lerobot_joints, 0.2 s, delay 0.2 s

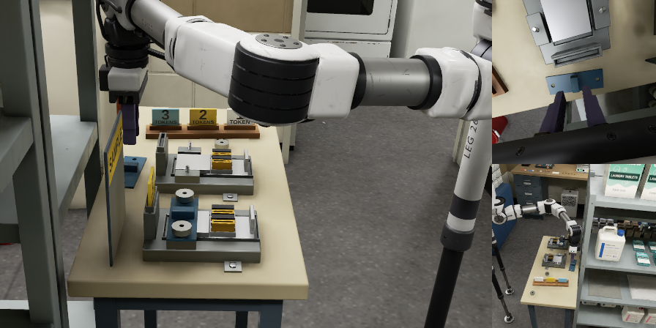R joints -7 95 87 88 85 93 119, 689 -340 74, 0 0 -100, 35 94 0, 26. Torso joints 623. Base. Camera 892 637 511, -35 -83 -44, -93 37 5
{"j1.pos": -7.3, "j2.pos": 95.2, "j3.pos": 87.4, "j4.pos": 88.3, "j5.pos": 84.7, "j6.pos": 92.7, "j7.pos": 119.2, "grip.pos": 23, "t1.pos": 623.4, "forward.pos": 0.0, "left.pos": 0.0, "turn_left.pos": 0.0}

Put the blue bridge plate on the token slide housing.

{"j1.pos": -7.1, "j2.pos": 92.8, "j3.pos": 89.8, "j4.pos": 87.9, "j5.pos": 87.2, "j6.pos": 90.1, "j7.pos": 123.9, "grip.pos": 23, "t1.pos": 623.5, "forward.pos": 0.0, "left.pos": -0.2, "turn_left.pos": 0.0}
